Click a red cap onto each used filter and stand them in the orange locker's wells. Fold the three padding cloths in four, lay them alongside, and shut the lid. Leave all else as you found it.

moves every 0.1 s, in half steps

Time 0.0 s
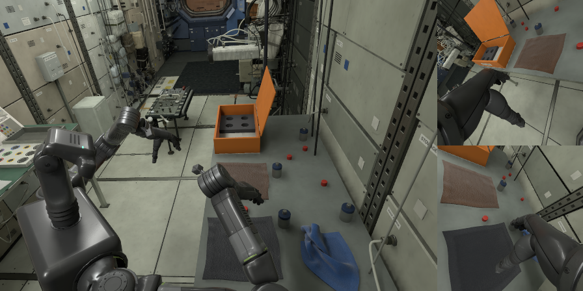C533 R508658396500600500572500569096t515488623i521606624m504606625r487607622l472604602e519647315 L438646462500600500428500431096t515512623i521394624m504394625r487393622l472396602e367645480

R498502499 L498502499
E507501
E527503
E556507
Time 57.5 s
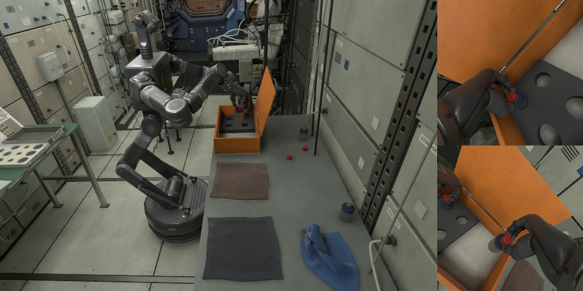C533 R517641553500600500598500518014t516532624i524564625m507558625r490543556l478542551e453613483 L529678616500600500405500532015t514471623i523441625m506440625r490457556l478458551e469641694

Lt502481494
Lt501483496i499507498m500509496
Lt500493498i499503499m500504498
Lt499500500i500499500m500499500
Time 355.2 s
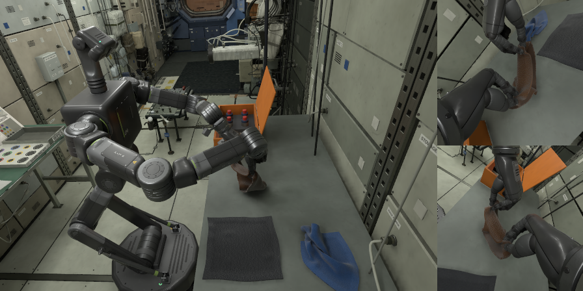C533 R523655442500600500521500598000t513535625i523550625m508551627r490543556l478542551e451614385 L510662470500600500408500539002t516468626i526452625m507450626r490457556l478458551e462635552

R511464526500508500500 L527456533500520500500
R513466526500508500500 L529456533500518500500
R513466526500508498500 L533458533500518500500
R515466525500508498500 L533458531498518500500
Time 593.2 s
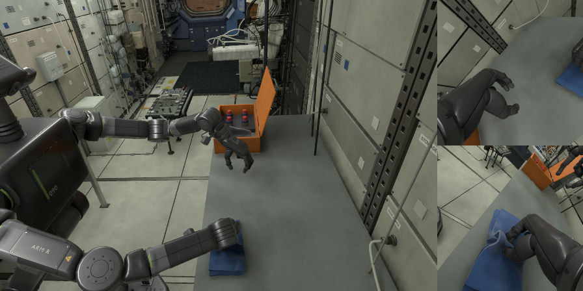C533 R493694390501600503506497600011t515524625i524549625m506551626r490540566l479539559e426636332 L509656446500600500405500530040t515481624i524426625m506426625r490460566l479461560e425637493

Rt501515497i499495498m499494496r500500497l500500498
Rt501516497i498495498l501500497
Rt502523493i497492496m499490495r500500497
R496506498t503527492i497490496m499489495r500500497l501501497
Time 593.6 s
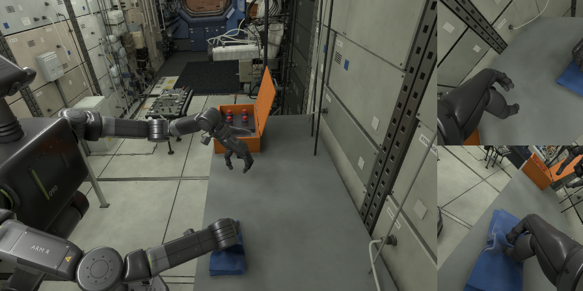C533 R493694390501600503506497600006t514527625i523547624m506549625r490540563l479539557e426636332 L509656446500600500405500530040t515481624i524426625m506426625r490460566l479461560e425637493

Rt503527491m499489494
Rr500500497l500500498
Rt503527491i496491496m501490495r500501497l500500498
Rt503528491m498489495l500500498
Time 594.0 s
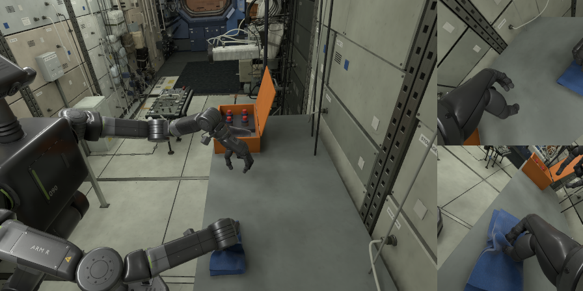C533 R493694390501600503506497600003t515528625i524546624m507548625r490540559l479540554e426636331 L509656446500600500405500530040t515481624i524426625m506426625r490460566l479461560e425637493

Rr500501497l500501498
Ri497490495m499489494
Rr500501498l500501499
Rl500501499
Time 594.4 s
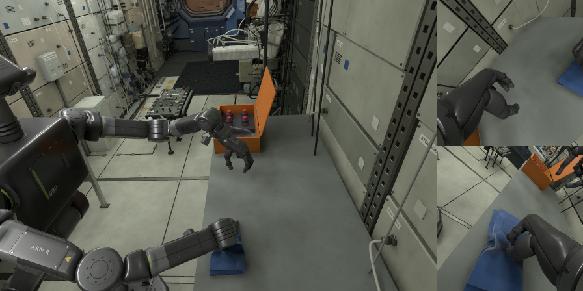C533 R493694390501600503506497600003t515529625i519547624m507547625r490541557l478541552e426636331 L509656446500600500405500530040t515481624i524426625m506426625r490460566l479461560e425637493

Ri500489495r500501499
Rr500501499l500501499
hold
R498500498m498489494
R498496498
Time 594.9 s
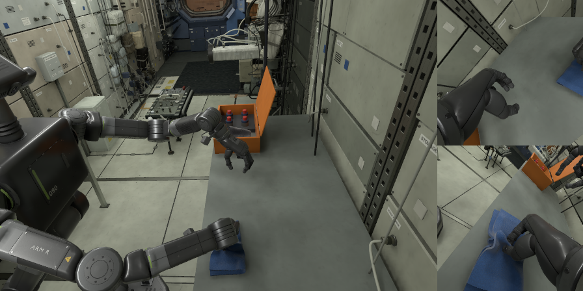C533 R493693390501600503506497600002t515529625i518547624m506546625r490543556l478542551e426636331 L509656446500600500405500530040t515481624i524426625m506426625r490460566l479461560e425637493

R498492498
R496482500
R496472500500502500500
R498466500
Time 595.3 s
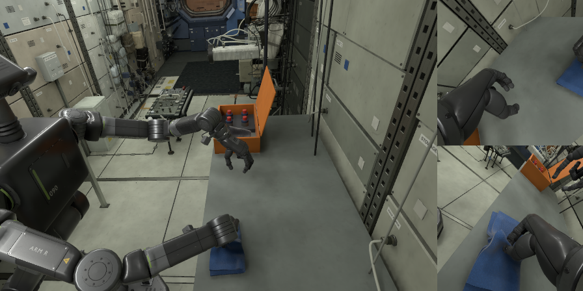C533 R493689390501600503507497600002t514530625i517547624m505546625r490543556l478542551e426635330 L509656446500600500405500530040t515481624i524426625m506426625r490460566l479461560e425637493

R498464498
R498464498498500502500
R498468498
R498472500
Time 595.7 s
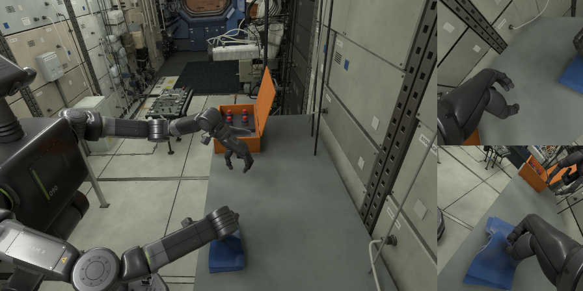C533 R493683390500600502507498600002t514530625i517547624m505546625r490543556l478542551e427632328 L509656446500600500405500530040t515481624i524426625m506426625r490460566l479461560e425637493

R498480500
R498490498
hold
R498500498
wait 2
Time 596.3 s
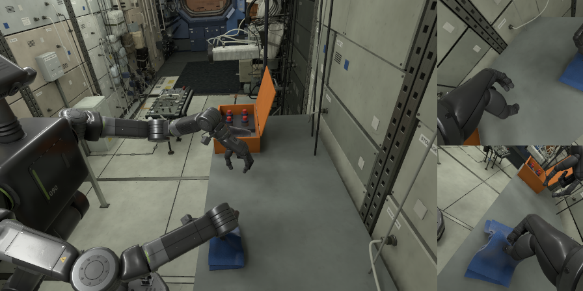C533 R493680390500600502507498600002t514530625i517547624m505546625r490543556l478542551e427631328 L509656446500600500405500530040t515481624i524426625m506426625r490460566l479461560e425637493

R496492498 L490498501
R496480496 L482496503
R496466494498500498500 L470494506500498500500
R496456494 L463492509
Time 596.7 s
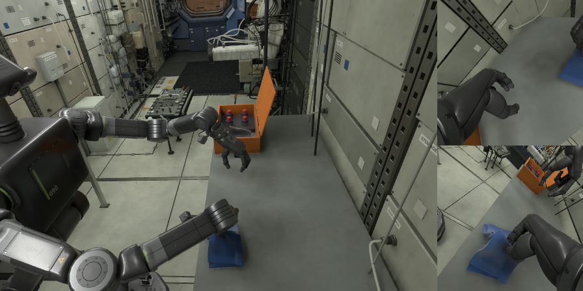C533 R492676390500600501507499600002t514530625i517547624m505546625r490543556l478542551e427630326 L506655447500600500404500529040t515481624i524426625m506426625r490460566l479461560e424637495

R493448488498500500500 L455490511
R491446479498500500500e504466476 L451488513500498500500
R490450467496500500500 L449488514
R487458457 L451488511
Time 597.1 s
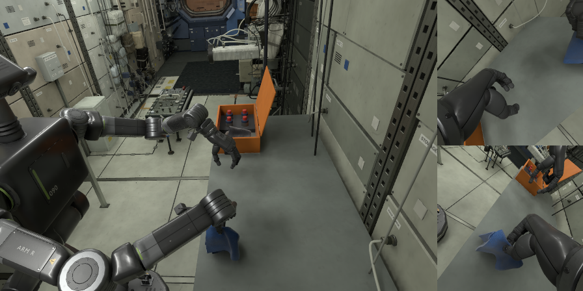C533 R491666385500600499506501600001t514530625i517547624m505546625r490543556l478542551e427624321 L496652450500600500404500528040t515481624i524426625m506426625r490460566l479461560e419639501

R484464449 L451488511500498500500
R486470443 L451488511
R486478441498500500500 L449486512500498502500
R486484441 L449488512500498502500
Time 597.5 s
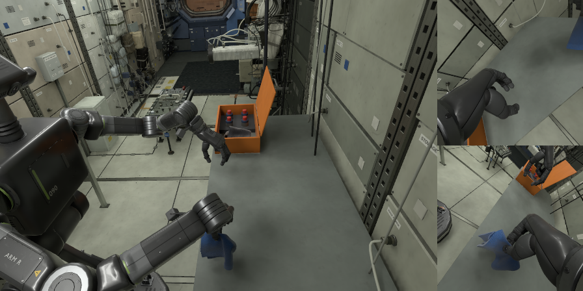C533 R488660374500600498507502600001t514530625i517547624m505546625r490543556l478542551e425622313 L487650452500600500404500527040t515481624i524426625m506426625r490460566l479461560e414639507

R484490441498500500500 L451488513
R484494439498500500500 L451488513500498500500
R484498437 L449486514
R486500437496500502500 L449488514500498500500
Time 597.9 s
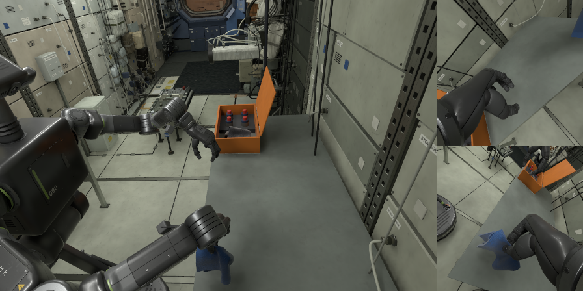C533 R486658362500600497507503600001t514530625i517547624m505546625r490543556l478542551e421622305 L477647455501600500403501526040t515481624i524426625m506426625r490460566l479461560e409638512

R486502437e482488465 L451488511
R486500439e480490465 L451488511500498502500
R486500443498500500500 L455490513
R486500449 L459490511500498500500
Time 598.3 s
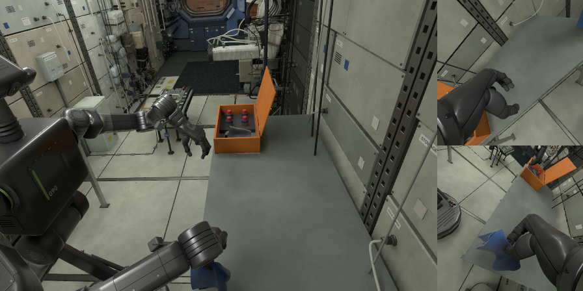C533 R483658351499600496507504600001t514530625i517547624m505546625r490543556l478542551e417621298 L468645458500600500403500525040t515481624i524426625m506426625r490460566l479461560e404637517

R489500459498500500500 L466492508
R492500470 L474494506
R495502484 L486498503
L494500502
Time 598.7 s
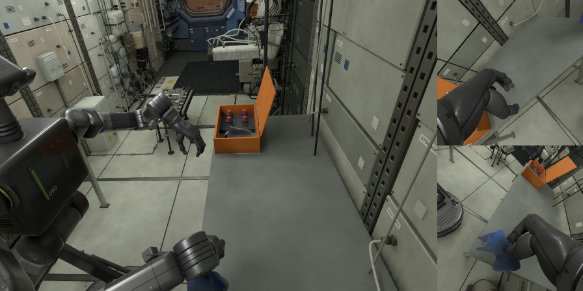C533 R482658345499600495507505600001t514530625i517547624m505546625r490543556l478542551e414621295 L464643459501600500403501524040t515481624i524426625m506426625r490460566l479461560e401635520

hold
hold
hold
hold
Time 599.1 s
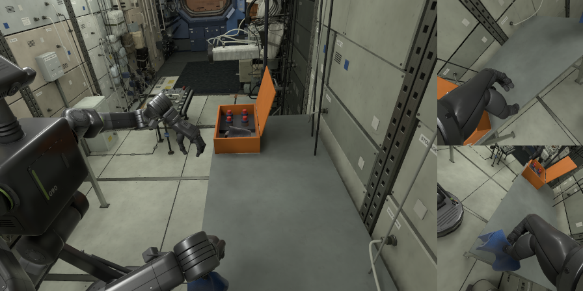C533 R482658345499600495507505600001t514530625i517547624m505546625r490543556l478542551e414621295 L464643459500600500403500524040t515481624i524426625m506426625r490460566l479461560e400635520

hold
hold
hold
hold
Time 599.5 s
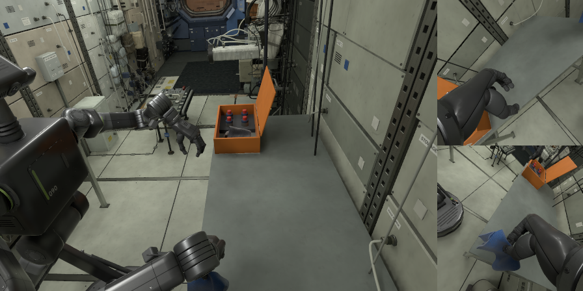C533 R482658345499600495507505600001t514530625i517547624m505546625r490543556l478542551e414621295 L464643459500600500403500524040t515481624i524426625m506426625r490460566l479461560e400635520

hold
R498500498
hold
hold
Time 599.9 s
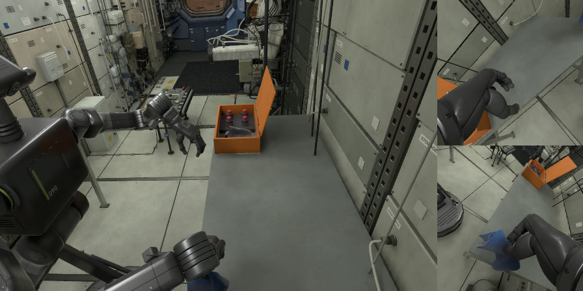C533 R482658345499600495507505600001t514530625i517547624m505546625r490543556l478542551e414621295 L464643459500600500403500524040t515481624i524426625m506426625r490460566l479461560e400635520

hold
hold
hold
hold
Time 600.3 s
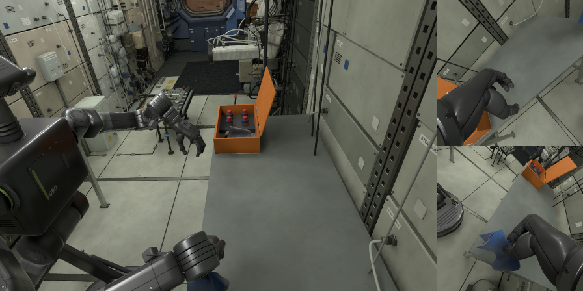C533 R482658345499600495507505600001t514530625i517547624m505546625r490543556l478542551e414621295 L464643459500600500403500524040t515481624i524426625m506426625r490460566l479461560e401635520

hold
hold
hold
hold
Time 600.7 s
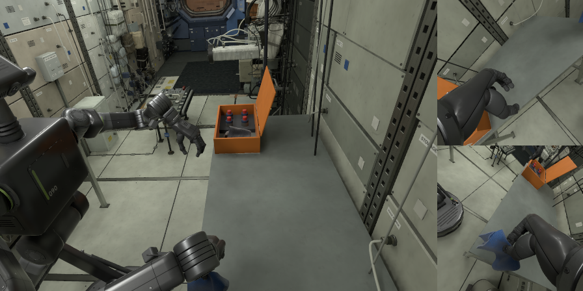C533 R482658345499600495507505600001t514530625i517547624m505546625r490543556l478542551e414621295 L464643459500600500403500524040t515481624i524426625m506426625r490460566l479461560e401635520

hold
hold
hold
hold
B500501500
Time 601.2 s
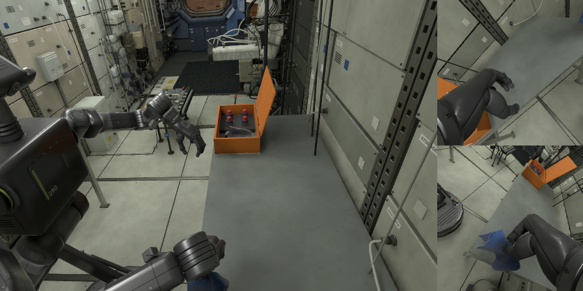C533 R482658345499600495507505600001t514530625i517547624m505546625r490543556l478542551e414621295 L464643459500600500403500524040t515481624i524426625m506426625r490460566l479461560e400635520

B500505500
B501510500
R498500504 B502516500
B502522500
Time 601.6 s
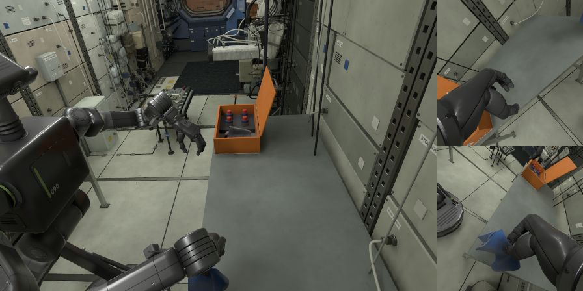C533 R483658348499600495507505600001t514530625i517547624m505546625r490543556l478542551e415621299 L465643462500600500403500524040t515481624i524426625m506426625r490460566l479461560e401635524

B503527500
B503532500
B503537500
B504542500
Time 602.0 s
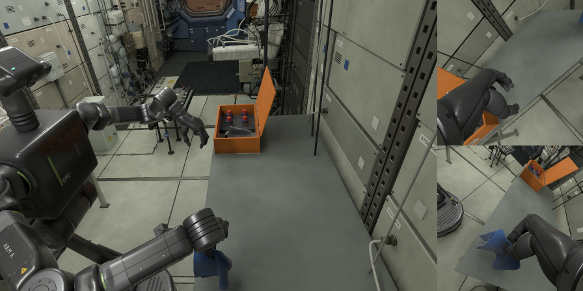C533 R485658362499600495507505600001t514530625i517547624m505546625r490543556l478542551e417621312 L467643476500600500403500524040t515481624i524426625m506426625r490460566l479461560e403635537

B505547501
B505551501
B505554500
B505557500
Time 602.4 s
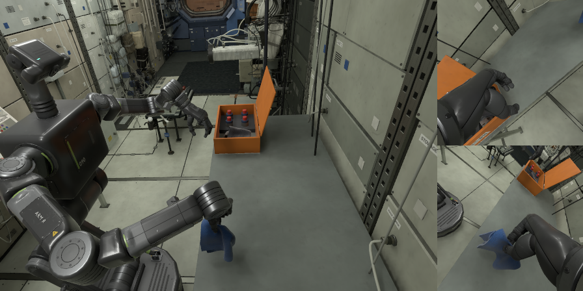C533 R489658384499600495506505600001t514530625i517547624m505546625r490543556l478542551e421621334 L471643497500600500403500524040t515481624i524426625m506426625r490460566l479461560e407635559

B506561500
B506563501
B506566500
B506566500
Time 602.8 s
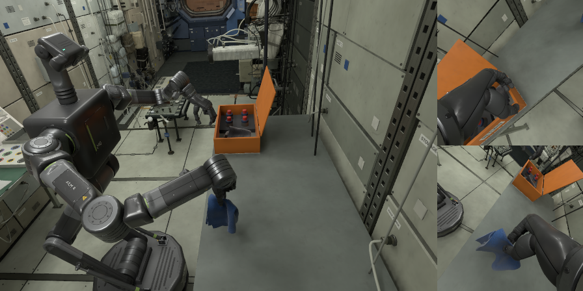C533 R493658412499600495506505600001t514530625i517547624m505546625r490543556l478542551e425621361 L475644525500600500403500524040t515481624i524426625m506426625r490460566l479461560e410635586

B507567500
B507567501
B506568500
B506567500
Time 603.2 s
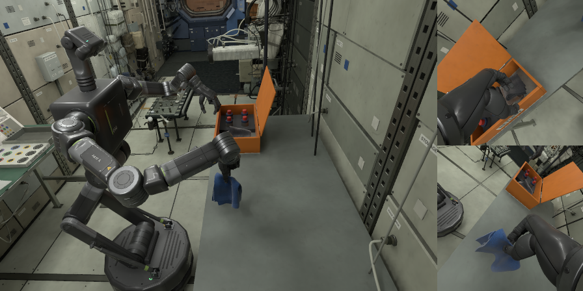C533 R498658440499600495506505600001t514530625i517547624m505546625r490543556l478542551e430621390 L480643554500600500403500524040t515481624i524426625m506426625r490460566l479461560e416635615

B506566500
B506566501
B506565501
B506561500
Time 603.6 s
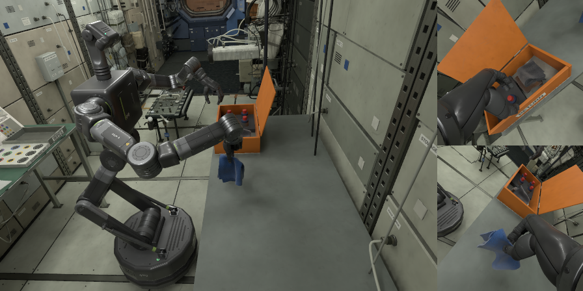C533 R502658470500600495506505600001t514530625i517547624m505546625r490543556l478542551e435621418 L484644583500600500403500524040t515481624i524426625m506426625r490460566l479461560e420636643

B506558500
B506555500
B505551500
B504549500
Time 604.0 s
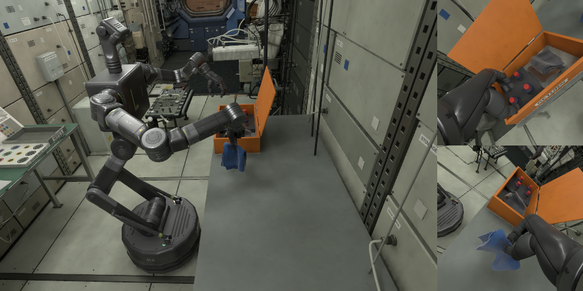C533 R507658493499600495506505600001t514530625i517547624m505546625r490543556l478542551e439621442 L488643606500600500403500524040t515481624i524426625m506426625r490460566l479461560e424635667

B504544500
B504539500
B503533500
B503528500
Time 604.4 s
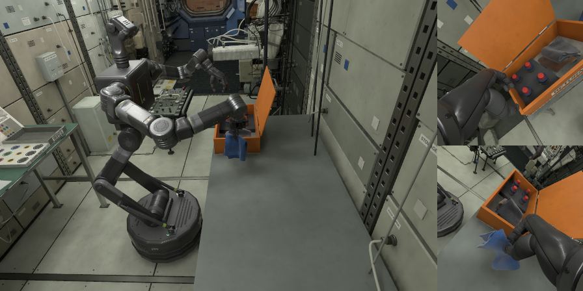C533 R509658511499600495506505600001t514530625i517547624m505546625r490543556l478542551e441621460 L491644624500600500403500524040t515481624i524426625m506426625r490460566l479461560e427635684

B502523500
B502519501
B501513501
B501507500
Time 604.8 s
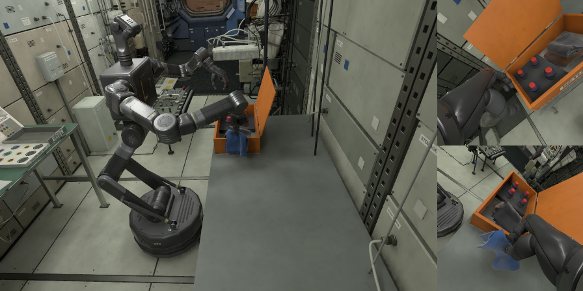C533 R511658519499600495506505600001t514530625i517547624m505546625r490543556l478542551e443621468 L492643633500600500403500523040t515481624i524426625m506426625r490460566l479461560e428635693

hold
hold
hold
hold
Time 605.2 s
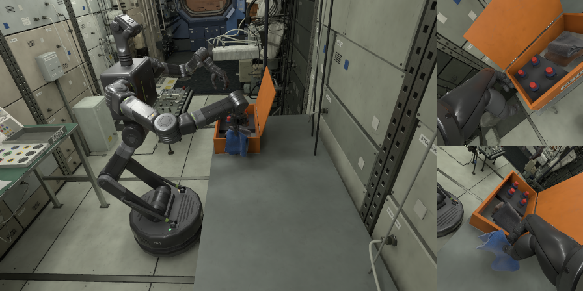C533 R511658519499600495506505600001t514530625i517547624m505546625r490543556l478542551e443621468 L492643632500600500403500524040t515481624i524426625m506426625r490460566l479461560e428635693

hold
hold
hold
hold
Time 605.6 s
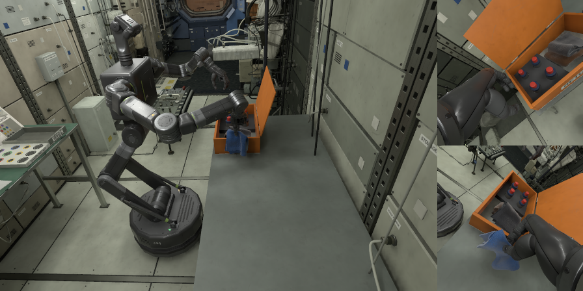C533 R511658519499600495506505600001t514530625i517547624m505546625r490543556l478542551e443621468 L492643633500600500403500524040t515481624i524426625m506426625r490460566l479461560e428635694

hold
hold
hold
hold
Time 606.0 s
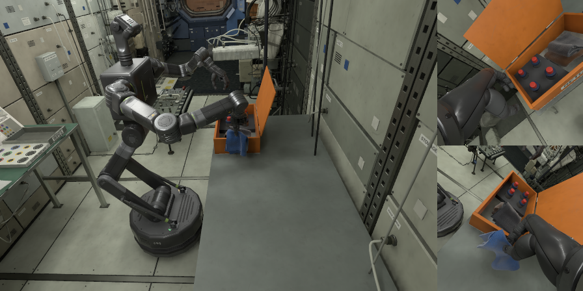C533 R511658519499600495506505600001t514530625i517547624m505546625r490543556l478542551e443621468 L492643633500600500403500524040t515481624i524426625m506426625r490460566l479461560e428635694

hold
hold
hold
hold
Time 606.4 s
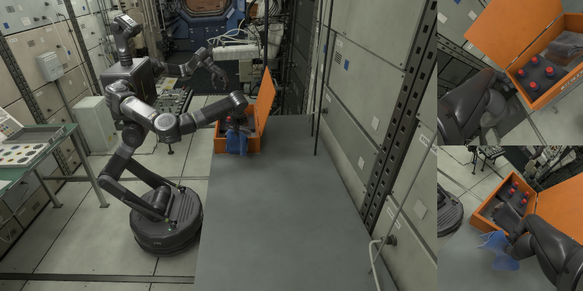C533 R511658519499600495506505600001t514530625i517547624m505546625r490543556l478542551e443621468 L492643633500600500403500524040t515481624i524426625m506426625r490460566l479461560e428635694

hold
hold
hold
R498502506498500500500
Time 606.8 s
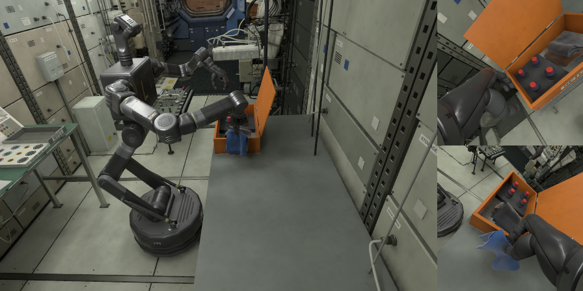C533 R511658519499600495506505600001t514530625i517547624m505546625r490543556l478542551e443621468 L492643633500600500403500524040t515481624i524426625m506426625r490460566l479461560e428635694

R499504514494500500500
R502506524488500501500
R502508532486500501500
R502510538484500499500
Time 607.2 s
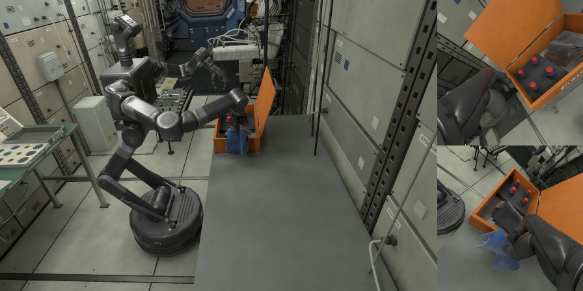C533 R511659523499599489506511599001t514530625i517547624m505546625r490543556l478542551e445620472 L492643632500600500403500524040t515481624i524426625m506426625r490460566l479461560e428635693

R503510542482500499500
R503510544480500499500
R503510544480500501500
R503510542480500501500
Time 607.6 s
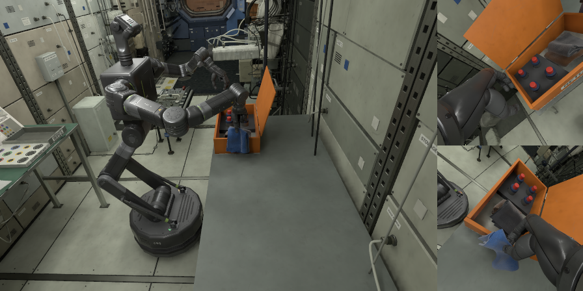C533 R512661531498597476506524597001t514530625i517547624m505545625r490543556l478542551e450619479 L492643633500600500403500524040t515481624i524426625m506426625r490460566l479461560e428635693

R503510542482500501500
R501510542482500499500
R501510542480500499500
R503508542480500499500
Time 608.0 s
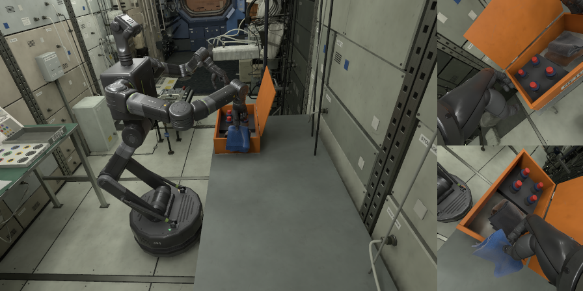C533 R513663539498593463506537593001t514530625i517546624m505545625r490543556l478542551e455617488 L492643633500600500403500524040t515481624i524426625m506426625r490460566l479461560e428635694

R503508544480500501500
R501508544482500501500
R501508542484500501500e518482555
R501508540488500501500
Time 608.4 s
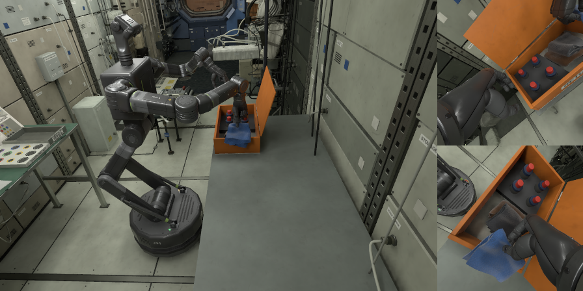C533 R514664548497588452505548587001t515530625i517546624m505545625r490543556l478542551e459615499 L492643633500600500403500524040t515481624i524426625m506426625r490460566l479461560e428635694

R501508540488500501500
R501508542488500499500
R501506542488500499500
R501508540490500501500
